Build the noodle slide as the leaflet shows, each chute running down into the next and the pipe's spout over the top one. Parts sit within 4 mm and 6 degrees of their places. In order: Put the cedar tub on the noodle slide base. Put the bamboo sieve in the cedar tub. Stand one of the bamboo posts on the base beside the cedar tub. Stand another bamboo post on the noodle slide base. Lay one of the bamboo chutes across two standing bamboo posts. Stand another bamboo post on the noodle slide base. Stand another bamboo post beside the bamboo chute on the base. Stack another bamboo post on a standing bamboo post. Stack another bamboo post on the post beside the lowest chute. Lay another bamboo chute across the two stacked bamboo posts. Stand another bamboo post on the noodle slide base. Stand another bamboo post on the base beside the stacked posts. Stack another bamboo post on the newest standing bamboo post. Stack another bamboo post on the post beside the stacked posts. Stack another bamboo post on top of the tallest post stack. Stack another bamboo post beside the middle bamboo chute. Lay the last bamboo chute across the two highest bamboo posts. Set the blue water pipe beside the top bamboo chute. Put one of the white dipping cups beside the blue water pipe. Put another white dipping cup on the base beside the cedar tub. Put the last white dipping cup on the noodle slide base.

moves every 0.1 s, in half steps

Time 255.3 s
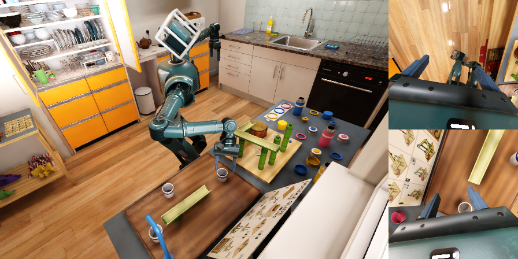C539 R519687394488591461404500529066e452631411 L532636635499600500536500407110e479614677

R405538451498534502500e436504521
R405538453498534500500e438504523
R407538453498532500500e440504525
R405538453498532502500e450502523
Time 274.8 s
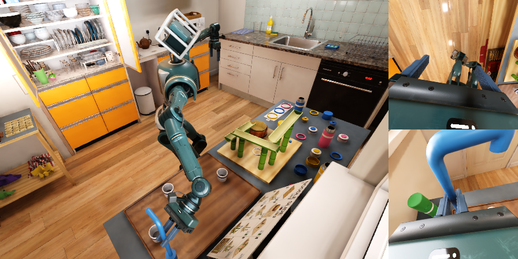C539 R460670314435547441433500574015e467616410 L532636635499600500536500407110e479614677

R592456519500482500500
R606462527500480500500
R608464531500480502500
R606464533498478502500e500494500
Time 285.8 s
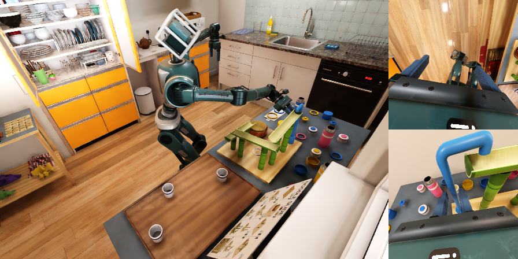C539 R637676481561547437428500431026e547630469 L532636635499600500536500407110e479614677

R482486518
R492492510
hold
hold
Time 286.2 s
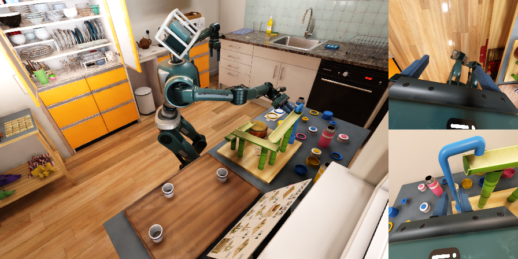C539 R634673484561547436428500431026e547628469 L532636635499600500536500407110e479614677

R500496500
R500478500
R500452500
R498424500
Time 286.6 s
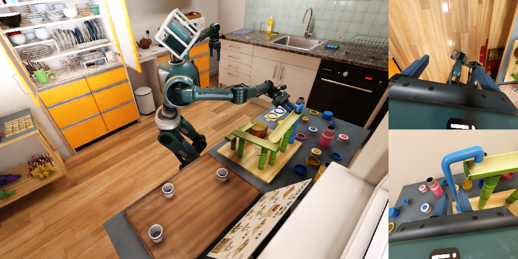C539 R634668484561547436428500431026e547626469 L532636635499600500536500407110e479614677

R494408496500502500500
R478412484500506502500
R460432470502512502500
R441464453504518504500
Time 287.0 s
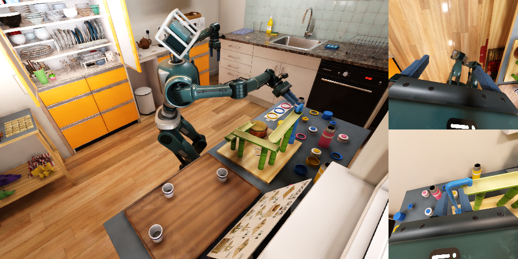C539 R630651481558548434425500434026e545617464 L532636635499600500536500407110e479614677

R427490441506522504540
R415510435506524504540
R409518429508528504540e467482438
R405524429508528504538e461472440
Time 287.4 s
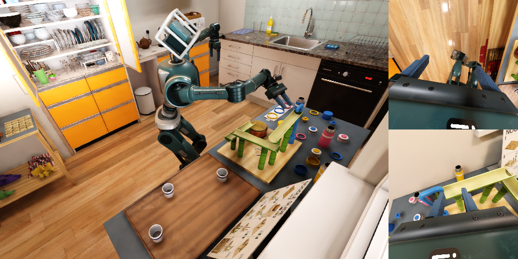C539 R613651468545553428415500447044e539614451 L532636635499600500536500407110e479614677

R405524429508528504500e457466443
R405526429510528500500e451480437
R407526429514530496500e445480437
R407526431516528492500e439494433
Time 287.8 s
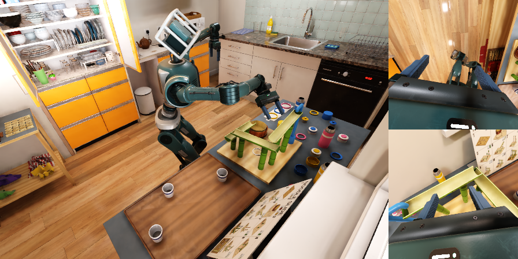C539 R594656453531558425406504465073e529609438 L532636635499600500536500407110e479614677

R407524431516528490500
R407526431516528490500
R409526431516528488500
R411526433516526486500
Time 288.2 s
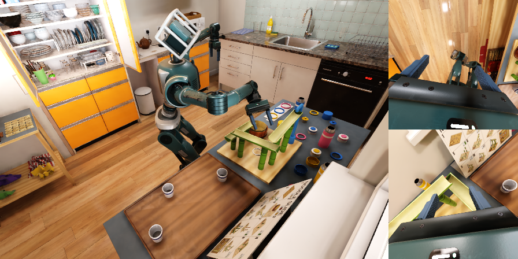C539 R577660440522564427403513482073e513613423 L532636635499600500536500407110e479614677

R411526433516526484500
R411528433514526484500
R413530435514526486500
R411532435510524492500
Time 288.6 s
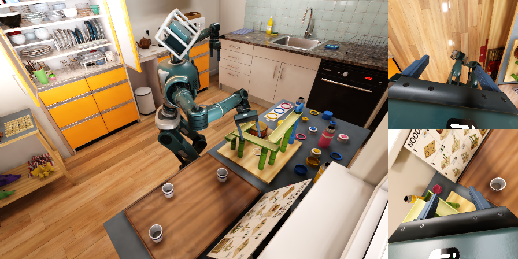C539 R556667425516571431404526505073e491622412 L532636635499600499536500407110e479614677

R409530433508524498500
R409530433506524504500
R411530433506526506500
R409532433506526508500
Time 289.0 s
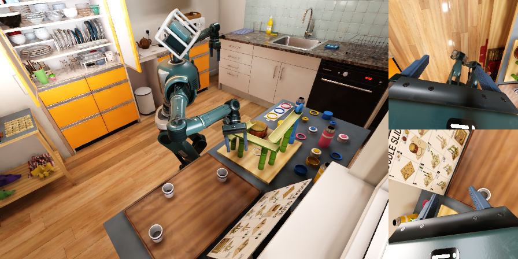C539 R537673411504574433406525523073e470633409 L532636635499600499536500407110e479614677

R407532435506524510500e412524511
R407530435506524512500e416504513
R407528435508526514500e430486515
R409528437510526514500e438474515
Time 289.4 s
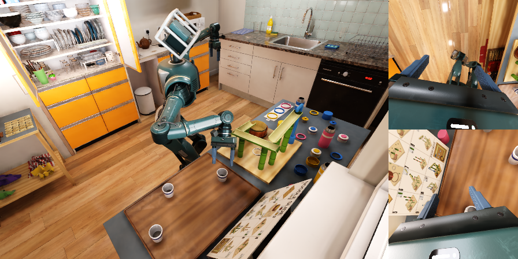C539 R519679398488577437409518538073e452635412 L532636635499600500536500407110e479614677

R409530437512526512500e442464515
R409530437512526512500e448470515
R409528437514526510500e456486517
R411528439514526506500e456498519
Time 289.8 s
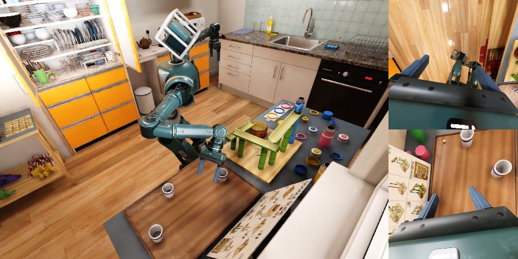C539 R500685385470580448417505556073e441630415 L532636635499600500536500407110e479614677

R411530439510526502500e456502521
R411530437508526498500e462502520
R413530437506526494500e466506520
R413530437506526494500e470508518
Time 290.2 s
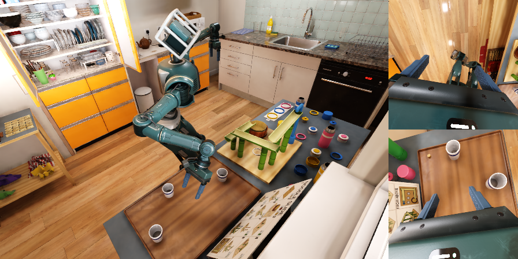C539 R479692370460584462431500573073e433630419 L532636635499600500536500407110e479614677

R415530439506526494500e484508510
R415530437504526494500e486510510
R417530437504526492500e496514504
R415532437504526492500e504516498
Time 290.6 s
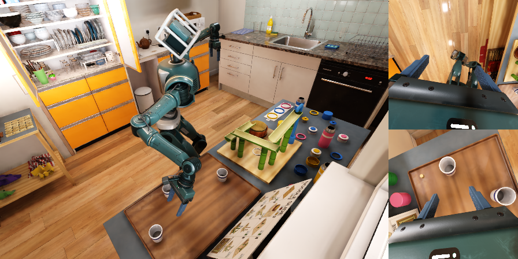C539 R460698356458587474447500585073e430633421 L532635635499600500536500407110e479614677

R417532439504526492500e512516494
R423532441502524494500e522520488
R433532447502520494500e530520484
R454540463502514496500e530524488
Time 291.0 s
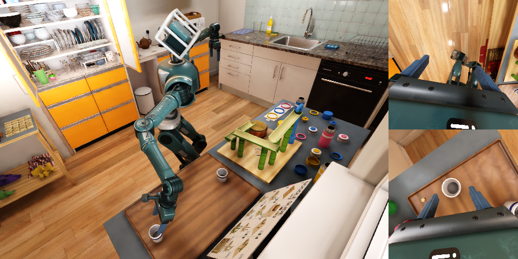C539 R444705344458589484462499593073e434637419 L532636635499600500536500407110e479614677

R476544480500508498500
R492530490
hold
hold
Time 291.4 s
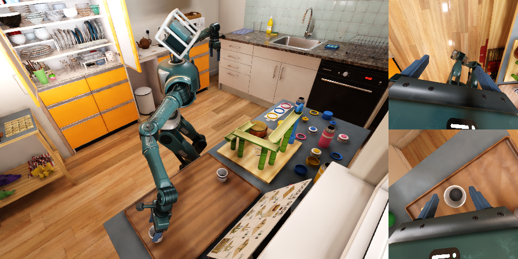C539 R440711341459590485466500594073e438640417 L532636635499600500536500407110e479614677

R502500500
R502504500
R502516500
R502530500
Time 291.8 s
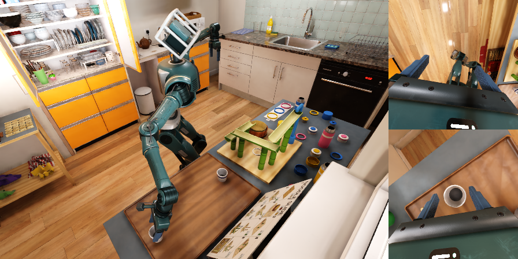C539 R440711341459590485465500594073e439640417 L532636635499600500536500407110e479614677

R502536500
R502536500
R502526500
R500514500
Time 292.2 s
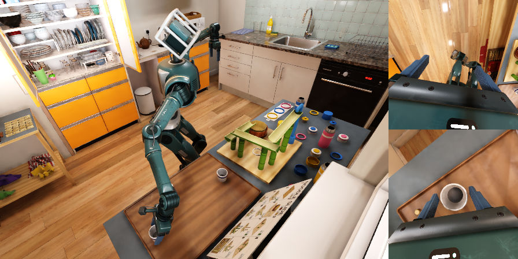C539 R441719341458590485465500594073e441643417 L532636635499600500536500407110e479614677

R500506500
hold
hold
R500500500500500500476
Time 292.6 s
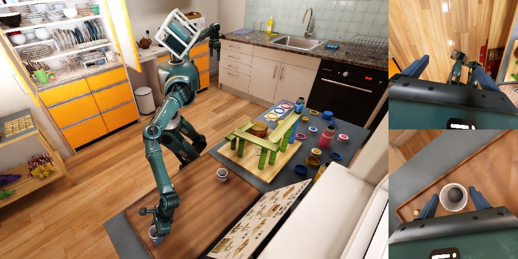C539 R441720341459590485465500594073e441644417 L532636635499600500536500407110e479614677

hold
hold
hold
hold
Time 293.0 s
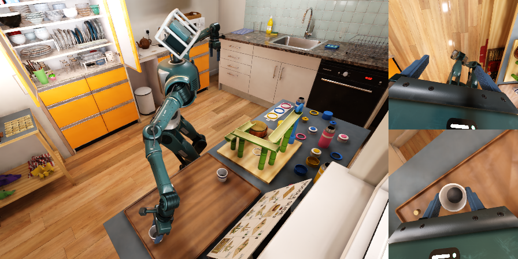C539 R441720341459590485465500594057e441644417 L532636635499600500536500407110e479614677

hold
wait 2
R500474500
R502448502e480478504
R516434514500496500500e466470512
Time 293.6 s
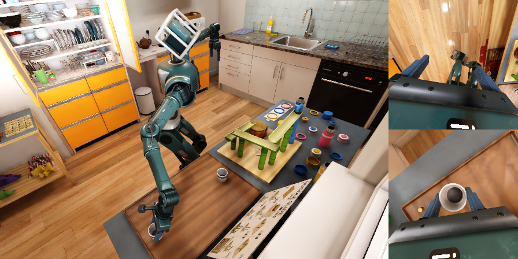C539 R441713342459590485465500594057e439641417 L532636635499600500536500407110e479614677

R532432526500488500500e458468517
R553442545500480500500
R571458559500476500500
R583468567500474500500e472482516
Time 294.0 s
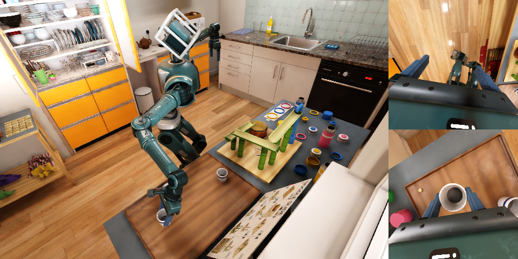C539 R451703350461590479454500589057e431635421 L532636635499600500536500407110e479614677

R587468569500472500500e480486512
R587470569502472500500e490488506
R585470569502472500500e496488502
R587470569502470500500e502492498
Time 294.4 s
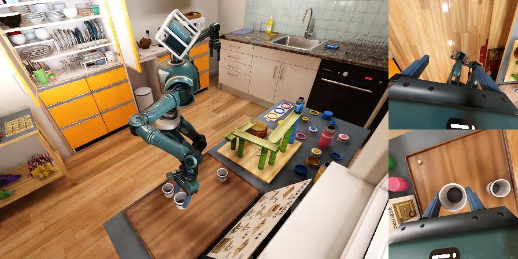C539 R471696366467590471435500576057e428632423 L532636635499600500536500407110e479614677

R587470569500470500500e512496492
R589470569500470500500e520494486
R589470571500472500500e528498482
R589470571502472500500e536502478
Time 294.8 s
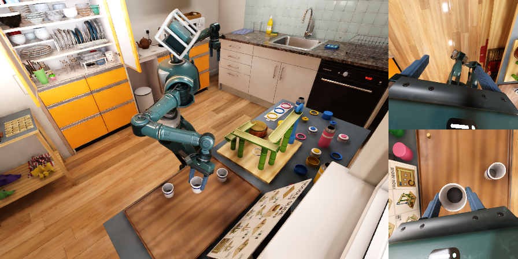C539 R490689381473590464420500560057e431631420 L532636635499600500536500407110e479614677

R587470569502472500500e540500476
R585470569500472500500e548498475
R587470569500472500500e558500473
R587470569500470500500e566498473
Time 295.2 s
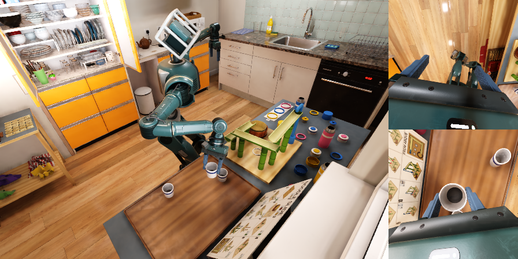C539 R508683396481590460409500542057e441631415 L532636635499600500536500407110e479614677

R587468569500470498500e570498475
R587468571498472496500e576502479
R589470571498472492500
R591470569498472488500
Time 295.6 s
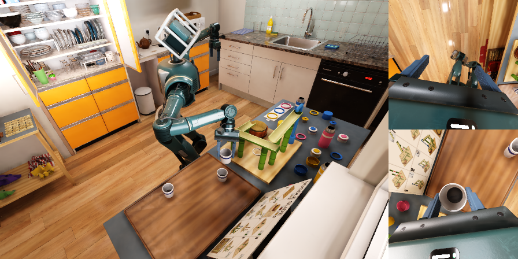C539 R527677411494590456403504523057e457630410 L532636635499600500536500407110e479614677

R591470569498472486500
R591468571500470488500
R589468573500470490500
R589468571500472492500
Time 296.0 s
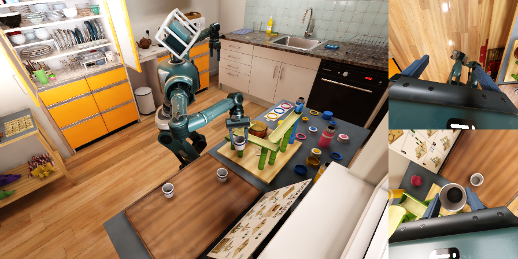C539 R546670426510589457401512502057e475629409 L532636635499600500536500407110e479614677

R589470571500472494500
R589480573500470500500
R587492575498470508500
R587498575496470514500e615484543
